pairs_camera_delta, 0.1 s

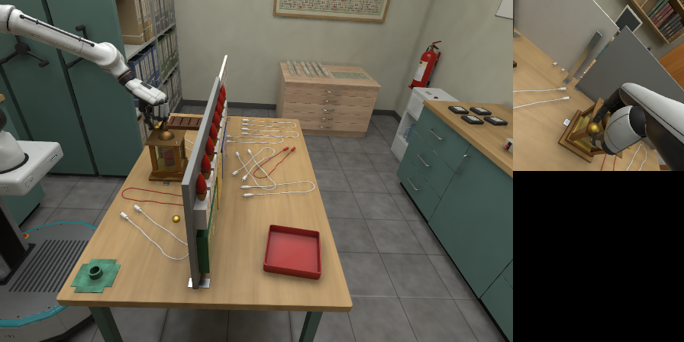R -406 -186 1206, -5 87 49, 100 3 4, 8, tips 16 45 177, 26 86 178, 10 63 99, -14 59 89, -30 58 80. Base. Camera 753, 6 -82 -57

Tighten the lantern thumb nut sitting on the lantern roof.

position x=+0 y=+0 z=+0 rotation rx=+0.1 ry=+0.0 rz=+0.1 grip=-8 thumb thumb_x=+7 thumb_y=+5 thumb_z=-1 index index_x=-3 index_y=-5 index_z=-2 middle middle_x=+0 middle_y=+0 middle_z=-1 ring ring_x=+0 ring_y=+0 ring_z=-1 little little_x=+0 little_y=+0 little_z=+0 | base forward=+0 left=+0 turn_left=+0.0
